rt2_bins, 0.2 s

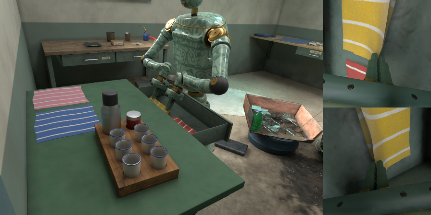R 347 -25 702, 39 1 -92, 92 -1 39, 2. L 343 161 699, 39 0 -92, -92 -1 -39, 2. Base. Camera 976 1137 1297, -46 -76 -45, -87 49 6

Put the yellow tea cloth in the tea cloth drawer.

0 122 128 125 127 126 128 255 122 128 125 129 126 128 251 128 128 128
